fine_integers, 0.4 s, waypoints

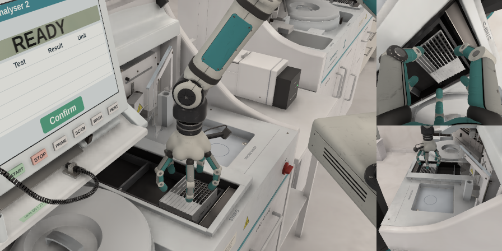R 308 436 85, 0 0 -100, -69 73 0, 105, tips 0 -61 146, 57 -19 147, 36 49 147, -35 49 147, -57 -19 147. Camera -553 695 792, 82 -24 -52, -26 -96 4
30832,43610,8477,11613,-29154,46,10503,0,-6080,14629,5727,-1891,14674,3553,4886,14699,-3528,4893,14675,-5694,-1870,14652

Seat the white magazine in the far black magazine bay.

30757,43437,8277,8289,-30246,62,11665,0,-6782,14701,6431,-2080,14672,4021,5480,14677,-3963,5455,14674,-6422,-2063,14650
